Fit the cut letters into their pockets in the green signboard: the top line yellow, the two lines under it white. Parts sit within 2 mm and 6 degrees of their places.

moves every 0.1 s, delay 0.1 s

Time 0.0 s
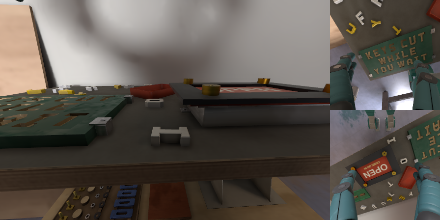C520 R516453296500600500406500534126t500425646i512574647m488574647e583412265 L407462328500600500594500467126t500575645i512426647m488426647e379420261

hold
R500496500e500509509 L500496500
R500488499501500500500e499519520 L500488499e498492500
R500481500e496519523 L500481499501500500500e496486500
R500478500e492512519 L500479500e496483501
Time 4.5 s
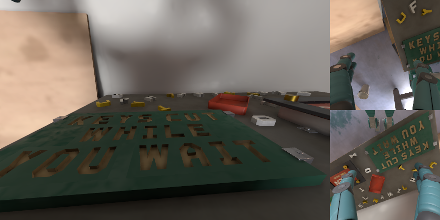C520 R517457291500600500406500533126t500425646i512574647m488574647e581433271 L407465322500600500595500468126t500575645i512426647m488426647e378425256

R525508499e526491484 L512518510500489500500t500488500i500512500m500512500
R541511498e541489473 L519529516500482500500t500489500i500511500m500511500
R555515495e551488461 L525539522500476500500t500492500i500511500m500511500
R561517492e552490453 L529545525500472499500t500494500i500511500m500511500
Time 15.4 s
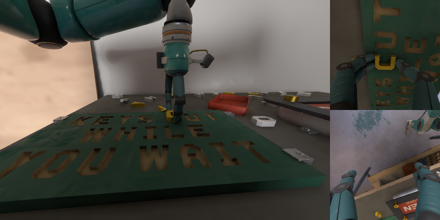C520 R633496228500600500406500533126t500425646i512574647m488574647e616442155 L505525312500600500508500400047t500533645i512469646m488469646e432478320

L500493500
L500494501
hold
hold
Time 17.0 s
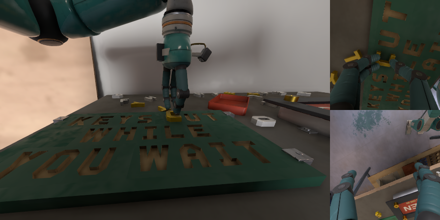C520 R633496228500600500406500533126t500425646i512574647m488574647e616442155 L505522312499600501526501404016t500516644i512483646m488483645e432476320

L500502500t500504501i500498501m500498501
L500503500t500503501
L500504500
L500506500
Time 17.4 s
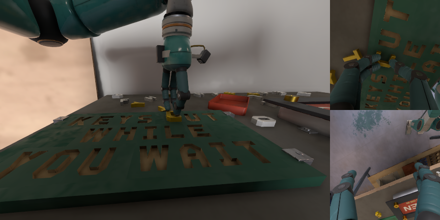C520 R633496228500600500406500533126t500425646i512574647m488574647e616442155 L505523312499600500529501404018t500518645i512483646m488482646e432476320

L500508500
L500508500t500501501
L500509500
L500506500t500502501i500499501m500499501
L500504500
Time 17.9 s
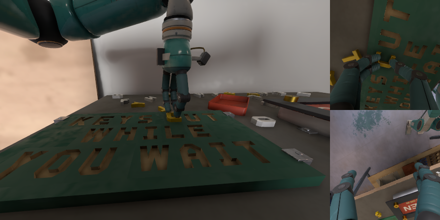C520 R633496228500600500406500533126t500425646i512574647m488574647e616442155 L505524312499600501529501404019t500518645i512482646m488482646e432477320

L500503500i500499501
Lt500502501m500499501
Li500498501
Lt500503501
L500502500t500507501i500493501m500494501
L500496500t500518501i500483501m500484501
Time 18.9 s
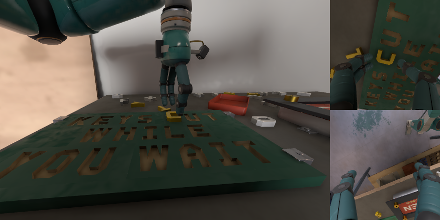C520 R633496228500600500406500533126t500425646i512574647m488574647e616442155 L504520313499600501533501405061t500540646i512462647m488463647e431475320

L472494532500471500500t500497500i500503500m500502500
L467498537499465500500
L465499540500462500500
L464502541500462500500
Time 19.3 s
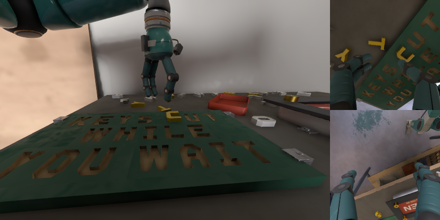C520 R633496228500600500406500533126t500425646i512574647m488574647e616442155 L495516323499600500562500421059t500539645i512462647m488462646e421472318

L465504540500463500500
L470507535500468500500
L476508528501474500500
L484507517501483500500
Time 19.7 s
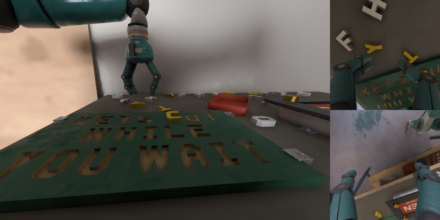C520 R633496228500600500406500533126t500425646i512574647m488574647e616442155 L478518342500600499596500471058t500538645i512463647m488463646e410471314

L492505508501492500500
L497503503500497501500
hold
hold
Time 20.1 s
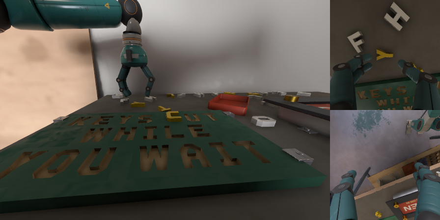C520 R633496228500600500406500533126t500425646i512574647m488574647e616442155 L473520347500600500599500488058t500538645i512463647m488463646e408471313

hold
hold
L500503501
L500507502501501499500
L500513501
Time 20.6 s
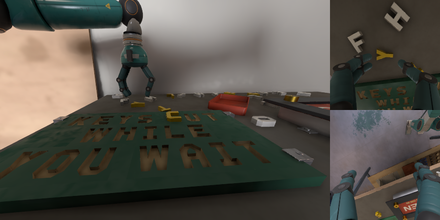C520 R633496228500600500406500533126t500425646i512574647m488574647e616442155 L474520347499600500599501488058t500538645i512463647m488463646e408471313

L500515500
L501516500
L501514501
L500509500
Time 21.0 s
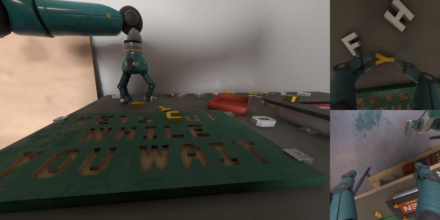C520 R633496228500600500406500533126t500425646i512574647m488574647e616442155 L474526347500600500599500487058t500538645i512463647m488463646e408474312

L500505500
L500502500
hold
hold
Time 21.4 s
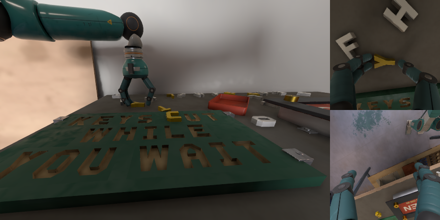C520 R633496228500600500406500533126t500425646i512574647m488574647e616442155 L474529347500600500599500487058t500538645i512463647m488463646e408475312

Lt500495500i500505500m500505500
hold
Lt500495500i500505500m500505500
Lt500495500i500505500m500505500
Lt500495500i500505500m500505500
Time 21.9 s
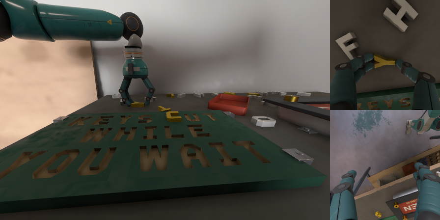C520 R633496228500600500406500533126t500425646i512574647m488574647e616442155 L474529347500600500599500487049t500534645i512467647m488467647e408475312

Lt500495500i500505500m500505500
Lt500498500i500501500m500501500
Lt500493499i500505499m500505499
Lt500488497i500509498m500508498
Lt500486496i500510497m500510497
Lt500486496i500511497m500511497
Lm500511498
Li500511498
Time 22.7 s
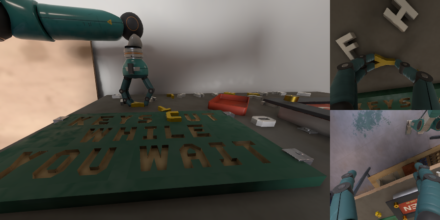C520 R633496228500600500406500533126t500425646i512574647m488574647e616442155 L474529347500600500599500487042t500530645i512471646m488471646e408475312

hold
hold
L500489500e500491501
L500478498500502500500
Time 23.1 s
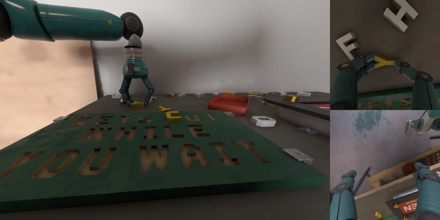C520 R633496228500600500406500533126t500425646i512574647m488574647e616442155 L474529347500600500599500487042t500530645i512471646m488471647e408475312

L500473492500508500500
L500475485500516500500
L500482474500526500500
L500490465500535500500
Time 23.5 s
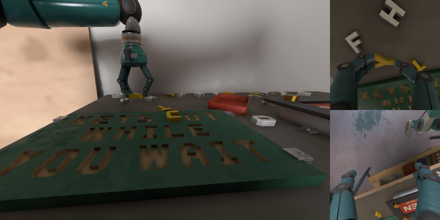C520 R633495228500600500406500533126t500425646i512574647m488574647e616442155 L474519344500600501597500475042t500530645i512471646m488471647e407469312

L500496461500540501500
L500500460499542501500
L500502460499543500500
L500502460500542500500
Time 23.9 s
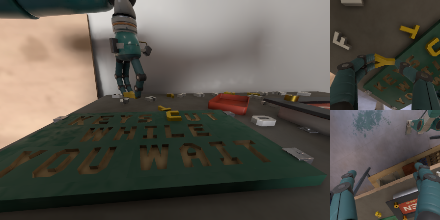C520 R633496228500600500406500533126t500425646i512574647m488574647e616442155 L474516328500600501568501427042t500530645i512471646m488471647e402468310

L500504463500537500500
L500505470499531500500
L500505481499521500500
L500505490499511500500
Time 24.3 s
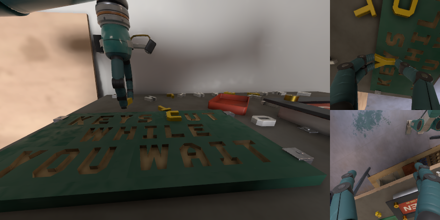C520 R633496228500600500406500533126t500425646i512574647m488574647e616442155 L474518312500600501518501402042t500530645i512471646m488471647e400468308

L500503496
hold
L500500500500500500500
hold
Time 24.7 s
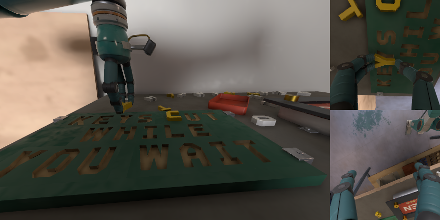C520 R633496228500600500406500533126t500425646i512574647m488574647e616442155 L474519310500600500508500400042t500530645i512471646m488471647e400469308

hold
L500503500
L500507499e502500500
L500509499501500501500
L501507499
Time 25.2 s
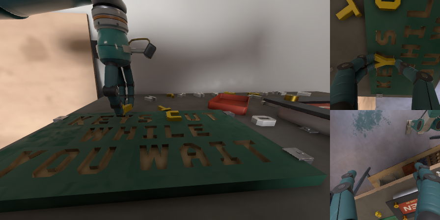C520 R633496228500600500406500533126t500425646i512574647m488574647e616442155 L474521309499600500508500400042t500530645i512471646m488471647e400469308

L501508499
L500508500
L500507500
L500505500
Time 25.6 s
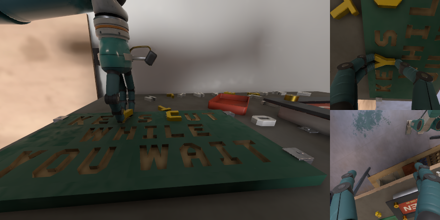C520 R633496228500600500406500533126t500425646i512574647m488574647e616442155 L474524309499600501508501400042t500530645i512471646m488471647e400471308

L500504500
L500503500
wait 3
L500501500t500493499i500506499m500506499
L500500500t500499500i500501500m500501500
L500498500t500502500i500498500m500498500
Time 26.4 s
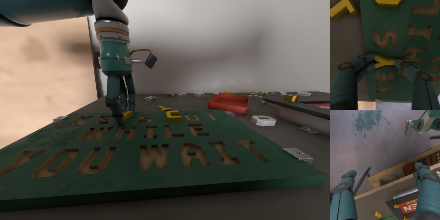C520 R633496228500600500406500533126t500425646i512574647m488574647e616442155 L474525309499600501508501400042t500530645i512470647m488470647e400472309

L500497500t500503500i500497500m500497500
L500495500t500504500i500496500m500496500
L500493500
L500493501i500498500
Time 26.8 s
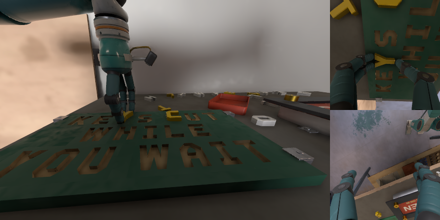C520 R633496228500600500406500533126t500425646i512574647m488574647e616442155 L474524309499600501508501400049t500533646i512467647m488467647e400471309

L500495501
L500497500t500501500
hold
L500500500500501500500
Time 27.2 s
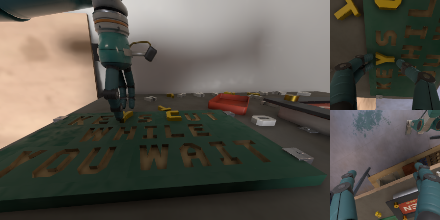C520 R633496228500600500406500533126t500425646i512574647m488574647e616442155 L474522309499600501508501400052t500535646i512466647m488466647e400470309

hold
hold
L500499500t500496500i500504500m500504500
L500498500t500488500i500512500m500512500
Lt500488500i500512500m500512500
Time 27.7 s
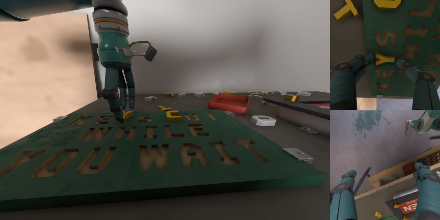C520 R633496228500600500406500533126t500425646i512574647m488574647e616442155 L474522309499600501508501400052t500535646i512466647m488466647e400470309

L499499501500499500500t500492500i500508500m500508500
Lt500493498i500506499m500506499
Lt500497500i500503500m500503500
Lt500493498i500505498m500506498
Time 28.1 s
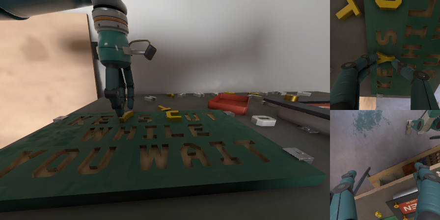C520 R633496228500600500406500533126t500425646i512574647m488574647e616442155 L474521310499600501508501400028t500523645i512477647m488477647e400470308

Lt500486496i500511497m500511497
Lt500498500i500502500m500502500
L500501501499500500500t500495498i500505499m500505499
Lt500508503i500495502m500495502
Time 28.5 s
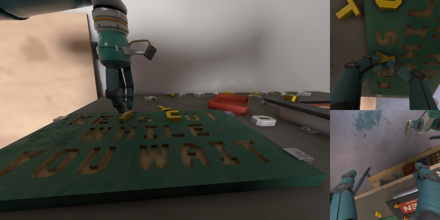C520 R633496228500600500406500533126t500425646i512574647m488574647e616442155 L474521310499600501508501400011t500513643i512485645m488485645e400470308

L500502500
L500503499
L500504500
L500506500
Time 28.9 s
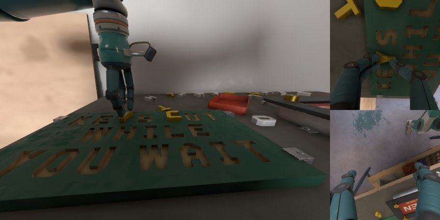C520 R633496228500600500406500533126t500425646i512574647m488574647e616442155 L474522310499600500508500400021t500519645i512481646m488482646e400470308

L500509500
L500509500
hold
L500506500m500499501
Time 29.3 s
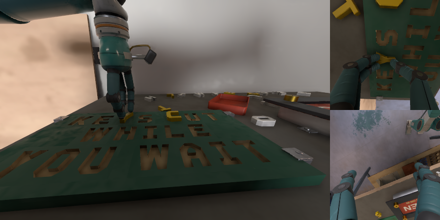C520 R633496228500600500406500533126t500425646i512574647m488574647e616442155 L474523310499600500508500400022t500520645i512481646m488481646e400471308

L500503500
Lt500501501m500498501
Li500499501
hold
L500503500
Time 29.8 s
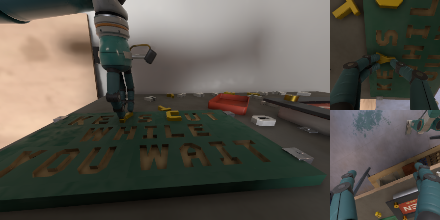C520 R633496228500600500406500533126t500425646i512574647m488574647e616442155 L474523310499600500508500400022t500520645i512481646m488481646e400471308

L500501500t500506501i500495501m500493501
L500490500t500516500i500484500m500483500
L502478499500498500500t500523500i500477500m500476500
L511471496500495500500t500514499i500485499m500486499
L523471491500491500500t500505500i500494500m500495500
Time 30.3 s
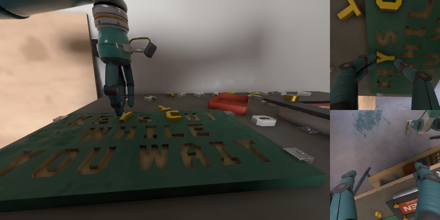C520 R633495228500600500406500533126t500425646i512574647m488574647e616442155 L474519310499600500510500400048t500533646i512469647m488468647e401469309

L539476486500484500500t500499500e544492521
L552483481500477500500i500501500m500502500e558488523
L559491478500474500500i500501500e567487520
L562498476500473500500e570492515
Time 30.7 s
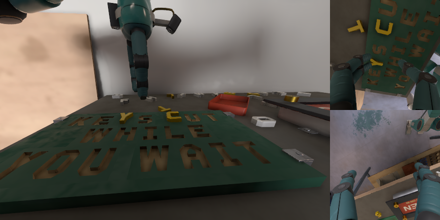C520 R633496228500600500406500533126t500425646i512574647m488574647e616442155 L490509304499600500532500405059t500538646i512462647m488462647e418465317

L563500476500472500500e572496508
L563500476499472499500e569498501
L563500477500472499500e568496494
L563501477500472499500e564495489
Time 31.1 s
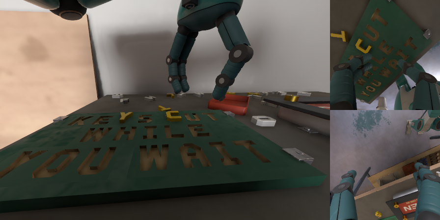C520 R633496228500600500406500533126t500425646i512574647m488574647e616442155 L517508294499600500567501426058t500538646i512463647m488463647e449462321

L563500476500473499500
L562500476500473499500
L562503477500473499500
L561507477500473499500
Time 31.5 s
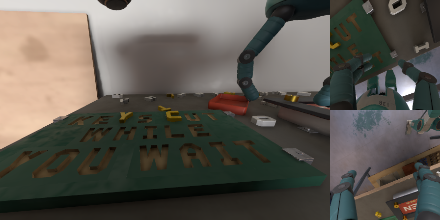C520 R633496228500600500406500533126t500425646i512574647m488574647e616442155 L545508284499600500591501458058t500538646i512463647m488463647e477460314

L555511480500476499500
L546515483500480499500
L530514490500487499500
L515511495500493499500
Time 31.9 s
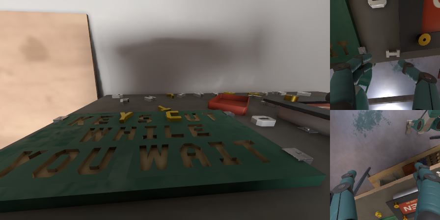C520 R633496228500600500406500533126t500425646i512574647m488574647e616442155 L566511276499600500599501489058t500538646i512463647m488463647e498460300

L505506499
L501503500
hold
hold
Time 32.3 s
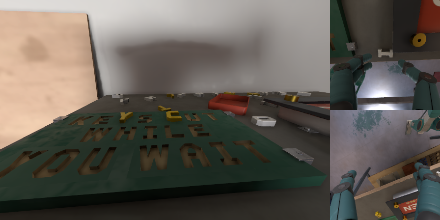C520 R633496228500600500406500533126t500425646i512574647m488574647e616442155 L572515274500600500600500499058t500538646i512463647m488463647e502462297

hold
L500503500500499500500
L501507501
L502512501500499500500
L502516500500498500500
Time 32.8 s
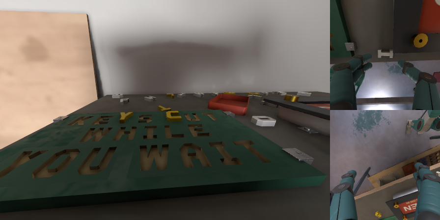C520 R633496228500600500406500533126t500425646i512574647m488574647e616442155 L572517274500600500600500500058t500538646i512463647m488463647e502463297

L500519500
L500519500
L500517500
L500514501
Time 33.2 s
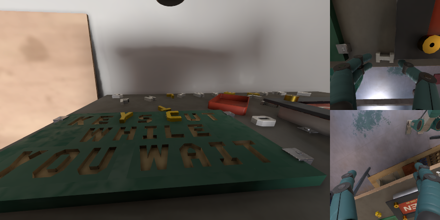C520 R633496228500600500406500533126t500425646i512574647m488574647e616442155 L573524274500600500600500502058t500538646i512463647m488463647e502467297

L500510500
L500505500
L500502500
hold
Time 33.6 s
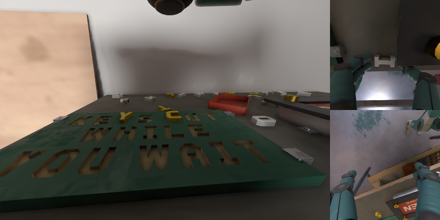C520 R633496228500600500406500533126t500425646i512574647m488574647e616442155 L573529274500600500600500502058t500538646i512463647m488463647e502469297

hold
hold
Lt500495500i500505500m500505500
hold
Lt500495500i500505500m500505500
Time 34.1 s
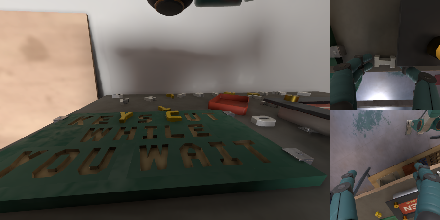C520 R633496228500600500406500533126t500425646i512574647m488574647e616442155 L573529275500600500600500502054t500536646i512465647m488465647e502469297

Lt500495500i500505500m500505500
Lt500495500i500505500m500505500
Lt500494500i500505500m500505500
Lt500498500i500501500m500501500
Lt500494498i500504499m500504499
